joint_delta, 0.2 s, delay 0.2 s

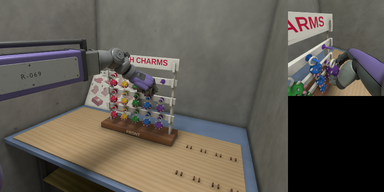R joints 7 93 36 -30 -52 91, 714 -140 289, 57 14 -81, 24 -97 0, 31, tips 15 24 121, 24 70 123, 6 69 123, -8 28 64, -17 31 56. Torso joints 695. Base. Camera 16 -500 515, 84 46 -30, 49 -87 4

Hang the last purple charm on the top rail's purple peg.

R533513528502494505485t501512497i500494499m500493498r500500499l500500500 B500500500
